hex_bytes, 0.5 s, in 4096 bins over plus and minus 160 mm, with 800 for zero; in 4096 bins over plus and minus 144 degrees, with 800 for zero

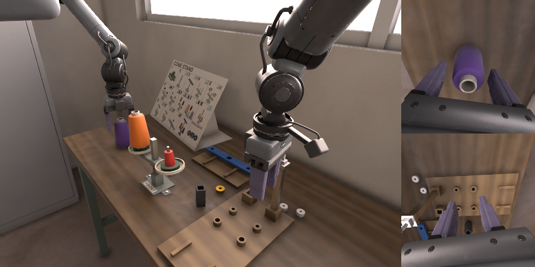R 129 339 421, 0 100 0, -65 0 -76, 40. L -306 440 913, -1 100 0, 91 1 42, 76. Base. Camera 528, 0 46 89, 100 -1 0

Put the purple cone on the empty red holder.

8008008008008008009297FF8078838008008009E6800800800
